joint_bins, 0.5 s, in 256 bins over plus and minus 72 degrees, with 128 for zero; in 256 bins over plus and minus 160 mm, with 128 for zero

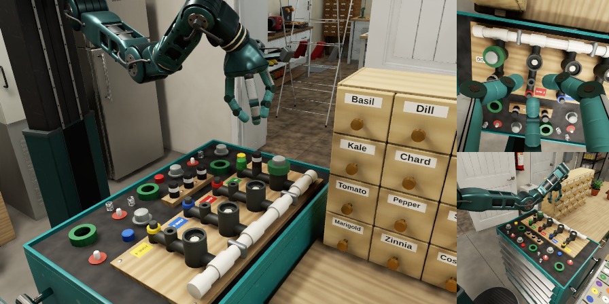R joints 30 66 61 47 -105 117, 645 -218 237, 17 1 -99, -60 -79 -11, 29, tips 0 -23 153, 19 11 152, -20 11 153. Torso joints 774. Base. Camera 849 -945 504, -31 85 -42, 94 33 -4

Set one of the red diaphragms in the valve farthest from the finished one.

128 128 128 128 128 128 49 128 128 128 128 128 128 128 128 128 128 128 128 111
